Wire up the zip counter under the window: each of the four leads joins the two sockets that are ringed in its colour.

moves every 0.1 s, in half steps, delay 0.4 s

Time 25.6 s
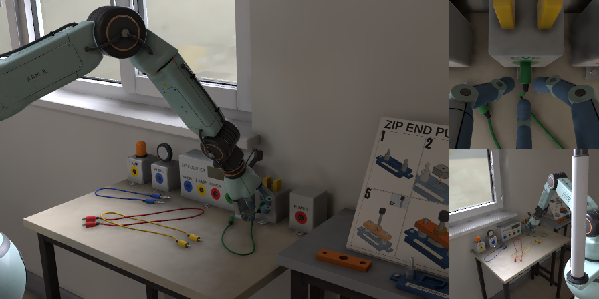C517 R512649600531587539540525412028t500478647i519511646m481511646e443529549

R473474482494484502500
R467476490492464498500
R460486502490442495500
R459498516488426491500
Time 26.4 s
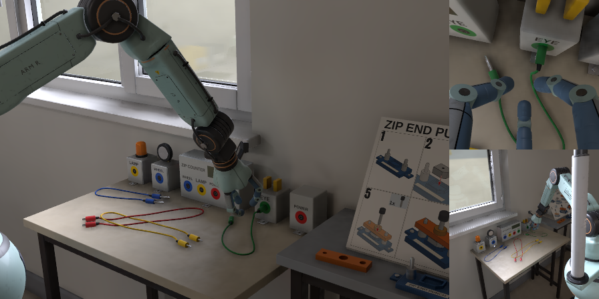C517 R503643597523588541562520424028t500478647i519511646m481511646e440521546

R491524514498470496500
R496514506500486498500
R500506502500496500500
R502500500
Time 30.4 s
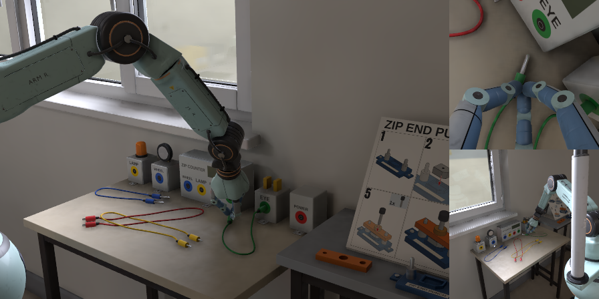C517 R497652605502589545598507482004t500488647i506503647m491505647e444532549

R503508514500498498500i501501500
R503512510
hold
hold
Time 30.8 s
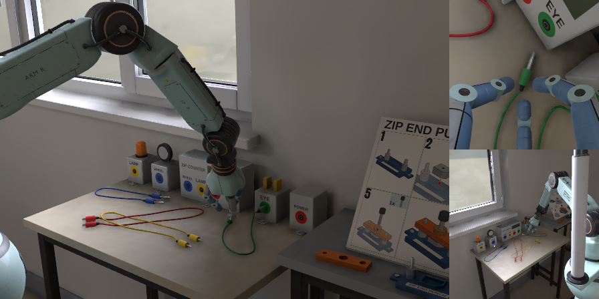C517 R494648602502589545598507482027t500478647i518510646m482511646e443527547

R508508506500496500500
R511518513500492500500
R508526508
R502524504
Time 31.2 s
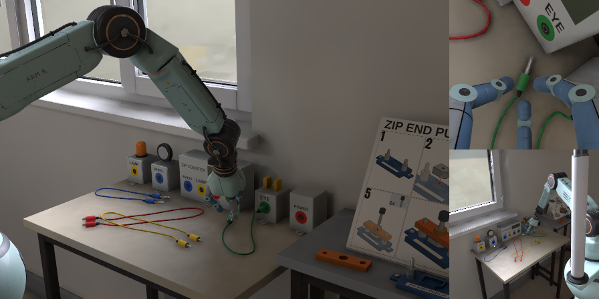C517 R495650604502589545598507482028t500478647i519511646m481511646e443529548

R500524500
R500522500
R500522500
R500526500t500505500i496498500m501499502
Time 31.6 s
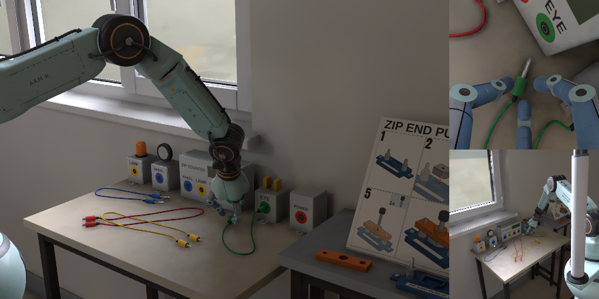C517 R496653606500589545599507486028t500478647i519511646m481511646e444533549

R500522502
Rt500505500i496498500
Rt500506500i496498500m497499504
Rt500501499i496498500m492502503
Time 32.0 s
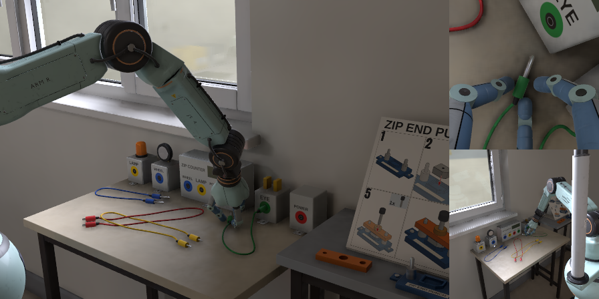C517 R497657606501589545599506486023t500478647i519511646m489508643e445536550

Rt500501499i496498500
R502520504i496497500m492502503
Rt500501500i496497500
R500516502t500499500i496497500
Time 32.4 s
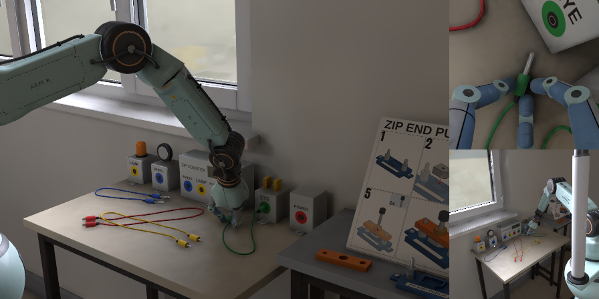C517 R496657605500589546599507486015t500480647i514509646m492507644e446537550

R500514502i496497500
R500512502i495497500
R500500502t500506498i492496495m500498500
R500486502t500520491i477487482m515490490
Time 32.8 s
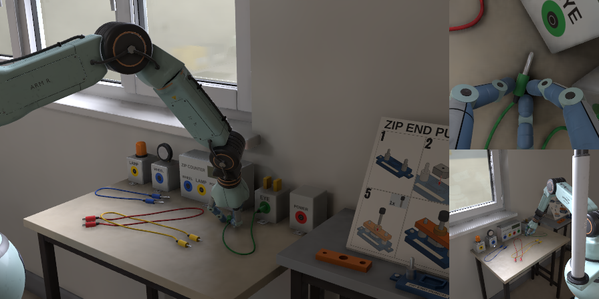C517 R496657606500589546599507486012t500480646i510506647m492507643e446537550

R500472502t500531481i467481466m528482474
R500466502t500526485i474483475m526484478
R500478500t500523488i475483477m521486484
Rt500522488
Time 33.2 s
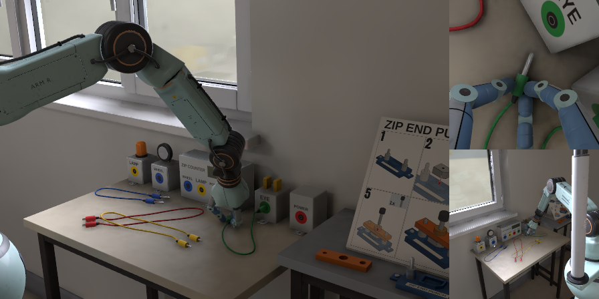C517 R496657606500589545599507486009t500480646i505504646m491506643e445537550

hold
Rm521486483
R498498500500502500500
R494488502500510500500
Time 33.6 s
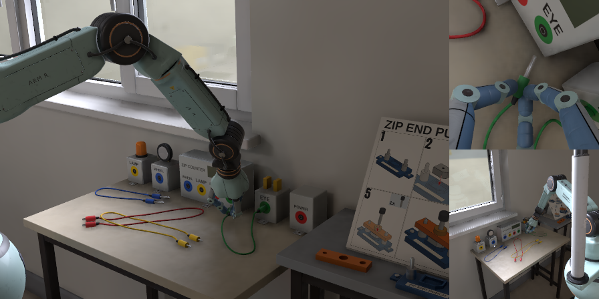C517 R496652606501589545599506486005t500483645i503505645m494506642e444532549

R488476505500520502500
R475476513500536502500
R467486518498548504500
R465498522498554504500t500523487i473482474m522485481
R469504524500552502500t500526484i471480470m526483477
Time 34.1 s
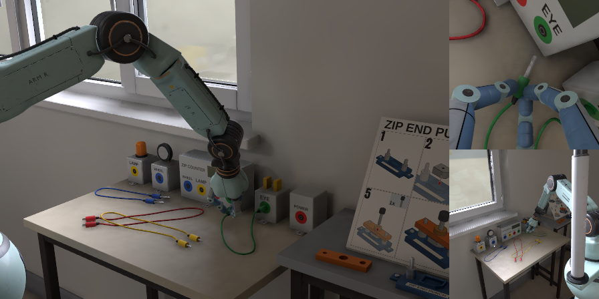C517 R496651606502589545598507483005t500483645i504505645m494506642e443531549

R479508521500538500500t500529481i468478464m528481472
R491508516500524498500t500530480i467478462m530481470
R497506510500512498500t500526484i471480470m525483477
Rt500521489i475483477m520486484
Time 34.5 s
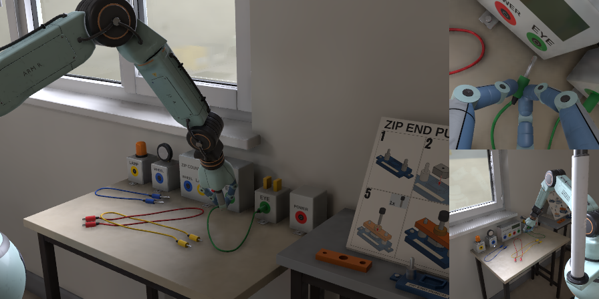C517 R490647610514590542587509452005t500483645i503505645m494506642e437523553

hold
Rt500521488
Rm521486483
R502502504
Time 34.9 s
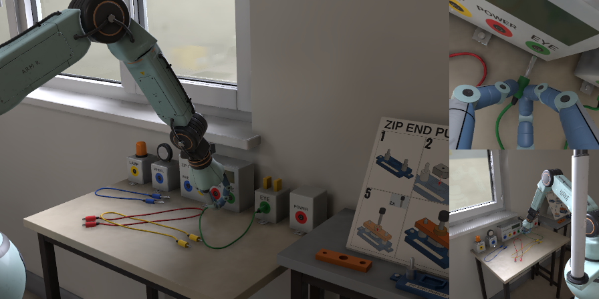C517 R488649613523589538575508435005t500484645i503505645m494506642e433522557

R504502506500500502500
R506502508
R508500508
R507500510
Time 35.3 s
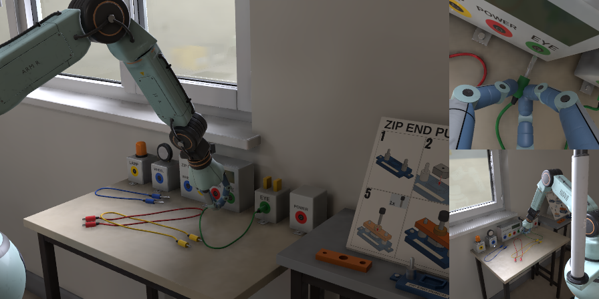C517 R488649613523589538575508435005t500483645i504505645m494506642e433522557

R509500513
R513500519
R517500523
R521500525
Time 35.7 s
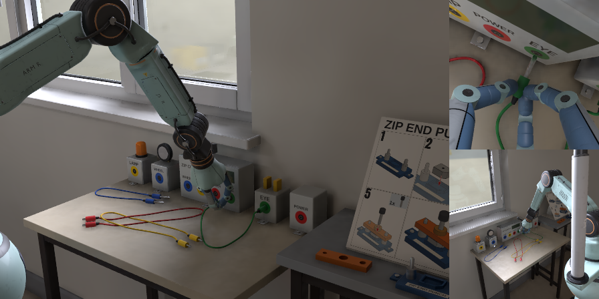C517 R489649615522590538575509435005t500483645i504505645m494506642e434524558

R522500527502500498500t500524486i472481472m524484479
R521502525t500527483i470479467m528482474
R521502525t500529481i469477463m531480470
R519502523
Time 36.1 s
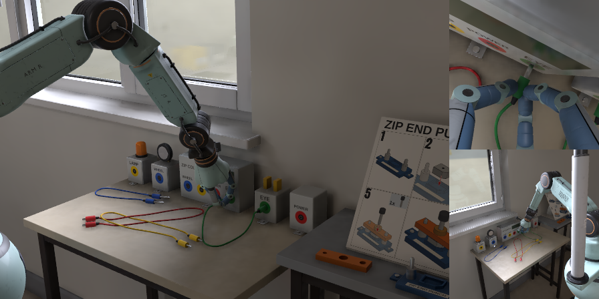C517 R491649618522590538575509435005t500483645i503505645m493506642e434526559

Rt500523486i472478469m530482474
Rt500521487i473479469m530482474
hold
Rt500516491i478483478m524486482
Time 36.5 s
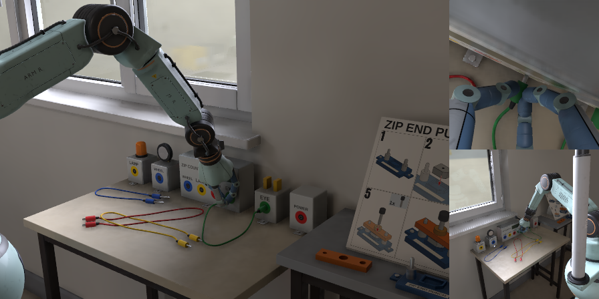C517 R493649621522590538576509435004t500487642i500506644m491506643e435529560

R507506510t500506497i492494494m509495495
R504504506t500499500i501500500m499500500
R502504502t500496500i503502500m498501500
R500504500t500495501i504502500m498501500
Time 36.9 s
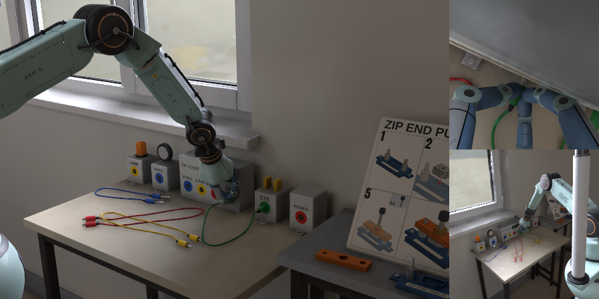C517 R494649621522590538575509435004t500488642i500506644m491506643e435529560

R500502498
R500500498m499500500
R498500496i503501500m499499500
R496500494500502502500i503501500
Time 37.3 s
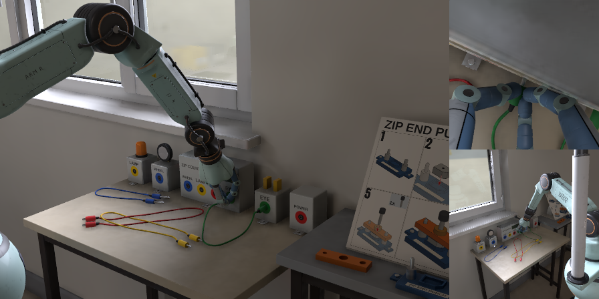C517 R493649621523589539575509435006t500487641i501507645m489508643e435528560

R491500489506516506500i503501500
R485502487511530513500i501500500
R481504487513536515500t500502500
R483504487513538513500t500504499
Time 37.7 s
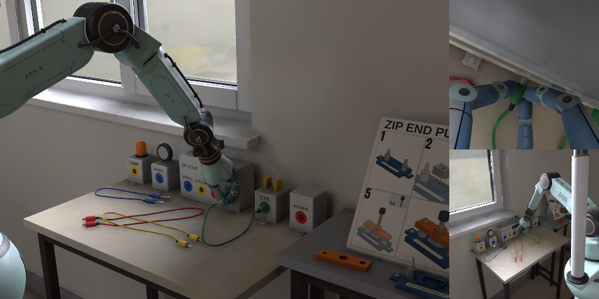C517 R493649621523589539575509435011t500483642i503508644m487509644e434527560

R481504485515538513500m499499500
R481504487513536513500t500496504i502496502m494501503
R490502491508522508500t500496505i506498502m494502503
R496500498504508502500
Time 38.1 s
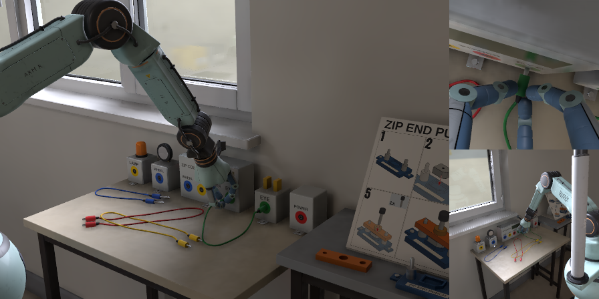C517 R491649618524588540561519423012t500483642i505508644m487509644e434525559

Rt500502501
R500500500t500505500
Rt500505500
Rt500505500
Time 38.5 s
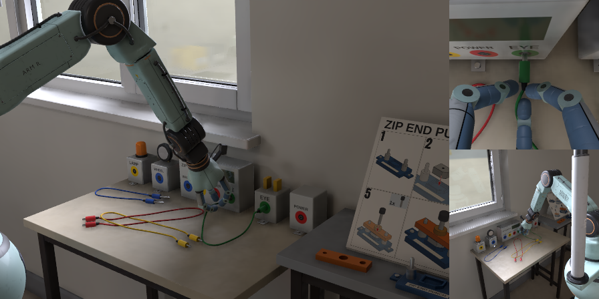C517 R488649616526587542540530413015t500483645i507506646m484510646e433523558

Rt500505500
Rt500505500
Rt500505500
hold
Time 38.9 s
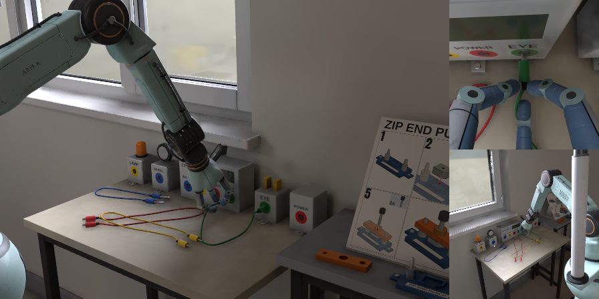C517 R487649616527586543539531413016t500486647i511507646m482511647e433523558

Rt500506497i493496497m508495497
hold
Rt500506497i493495497m508495497
Ri494496497
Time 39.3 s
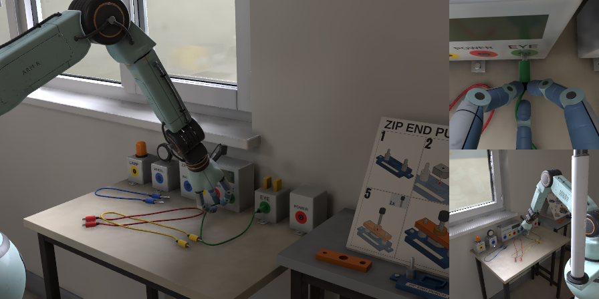C517 R488649616527586543539531413013t500491647i511507646m482511647e433523558

Rt500506497
Ri494496497
hold
R504500504
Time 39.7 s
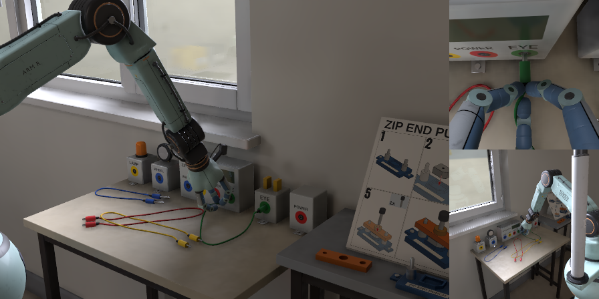C517 R488649616527586543539531413006t500492647i509505646m487507645e433523558

R509500511
R511502515m504499499
R515502517t500506497i493494496m505498498
R521502519t500504498i495494497m503498499
R523502521
R525504521
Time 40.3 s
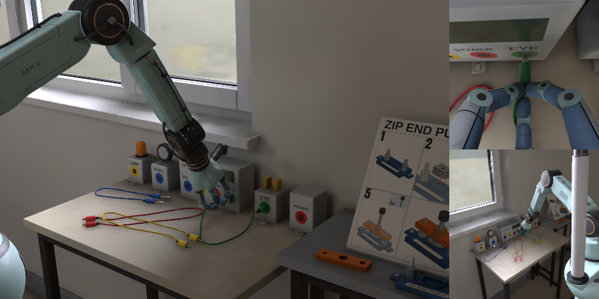C517 R488649616527587543539531413005t500493646i508507646m487507645e433524559

R517508515
Rt500505498i496490497m506498498
Rt500506497i495490496m507498497
R514506509t500507497i494489496m508497497
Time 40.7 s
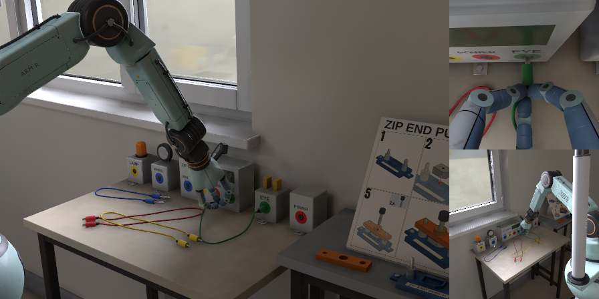C517 R488649618526587542539531413005t500494645i506510645m487507645e433525559

R510504503t500508496i493489494m509496496
R506502500i492488494m510496496
R508502504t500510495i491488493m510496495
R510504509t500511494i489488492m511495494
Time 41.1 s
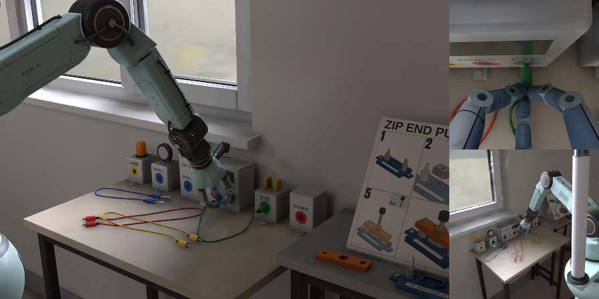C517 R489649619526587542539531413005t500494645i505510645m487506644e433525559

R511504511i488487491m512495493
R509506511t500512493i488486490m513494493
R510508509t500513493i487485490m514493492
R512510507t500513492i486484488m515493491
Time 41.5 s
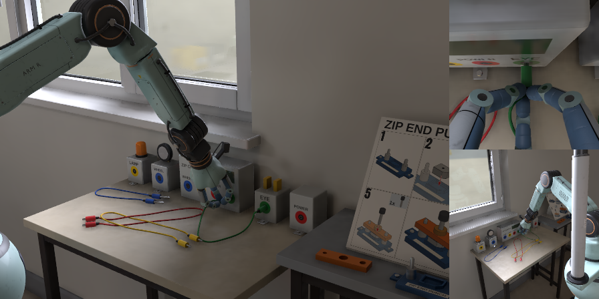C517 R489649619526587543539531413004t500494646i505509645m487506644e433525559

R514508505
R516508505t500515491i484483487m517492490
R514506505i483483486m518491489
R514504507t500516490i482482485
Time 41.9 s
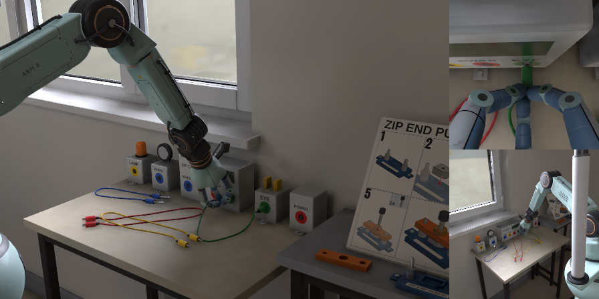C517 R489649619526587543539531413004t500495645i505510645m488506644e433525559

R514504509t500517489i481482484m519490487
R514506509
Rt500518488i480481482m521489486
Rt500519487i479480481m522489485
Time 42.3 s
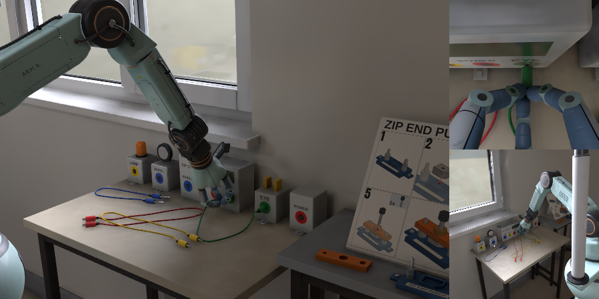C517 R489649619526587543539531413003t500495645i505510645m488505644e433525559

hold
Rt500521487i477479480m523488484
R512506507t500521486i477479479m524488483
R512506509t500522485i476478477m524487481
R511506511i475478477m525487481
R511506511t500523484i475477476m526487480
R511506511i474477475m526486479
